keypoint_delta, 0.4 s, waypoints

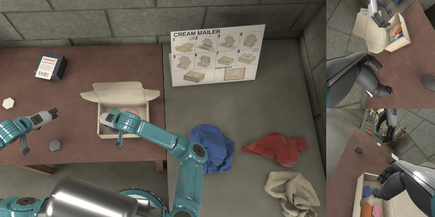R -222 1218 333, 0 100 0, -86 0 50, 29, tips 15 25 124, 21 69 126, 4 69 126. L -491 1184 346, -24 95 22, -78 -6 -63, 65, tips 15 -7 124, 21 -87 125, 4 -87 125. Base. Camera 1384, 0 95 32, 100 0 0

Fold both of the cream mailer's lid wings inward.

R500500501t500500500i500500500m500500500 L554478484511498565553496496t500500500i500500500m500500500 B500500500
